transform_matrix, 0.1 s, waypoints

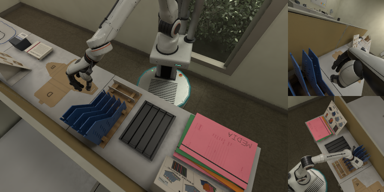R 608 -371 249, 19 -5 -98, 11 -99 7, 19, tips 21 46 177, 34 87 178, 9 86 178, -14 57 94, -31 55 84. Base. Camera 929 84 874, -47 -17 -86, -25 97 -5
matrix: 0.976 0.106 0.192 0.608 0.116 -0.992 -0.045 -0.371 0.186 0.066 -0.980 0.249; gripper: 0.019; thumb: 0.021 0.046 0.177; index: 0.034 0.087 0.178; middle: 0.009 0.086 0.178; ring: -0.014 0.057 0.094; little: -0.031 0.055 0.084
base: 0.000 0.000 0.000

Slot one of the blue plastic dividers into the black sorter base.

matrix: 0.964 0.021 0.266 0.618 0.045 -0.995 -0.086 -0.370 0.263 0.095 -0.960 0.243; index: 0.034 0.086 0.179; middle: 0.009 0.087 0.178; little: -0.030 0.056 0.083
